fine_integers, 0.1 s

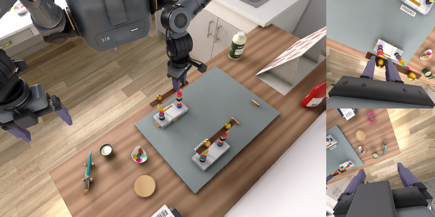R 530 -313 432, 0 0 -100, 0 -100 0, 94. L 397 128 205, 0 0 -100, 47 -88 0, 31. Base. Camera 892 -130 894, -51 18 -84, 42 91 -6
53039,-31333,43193,31410,6,12,9400,39744,12815,20472,30439,7621,47,3106,0,0,0

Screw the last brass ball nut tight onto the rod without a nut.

53036,-31328,43188,31411,6,11,9400,39765,12802,20453,27767,14639,60,3106,-2,-3,0
